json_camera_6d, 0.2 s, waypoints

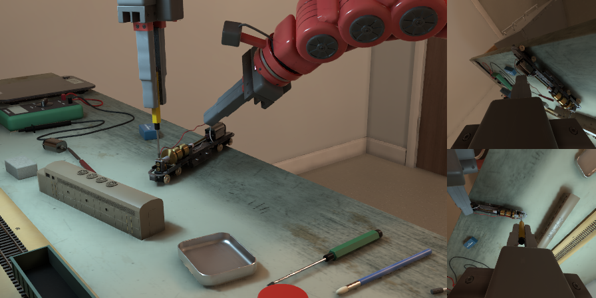R -89 -68 732, 3 95 32, -41 30 -86, 10. L -17 -50 865, -60 45 66, 3 83 -55, 0. Camera 1140, -3 -95 -32
{"right": {"position": [-0.089, -0.068, 0.732], "rotation": [0.911, 0.107, -0.398, -0.411, 0.299, -0.861], "gripper": 0.010}, "left": {"position": [-0.017, -0.050, 0.865], "rotation": [0.797, 0.313, 0.516, 0.027, 0.835, -0.550], "gripper": 0.000}}

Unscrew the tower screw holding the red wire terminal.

{"right": {"position": [-0.089, -0.066, 0.732], "rotation": [0.997, -0.005, -0.075, -0.069, 0.324, -0.944], "gripper": 0.001}, "left": {"position": [-0.016, -0.047, 0.865], "rotation": [0.800, 0.310, 0.514, 0.032, 0.833, -0.552], "gripper": 0.000}}
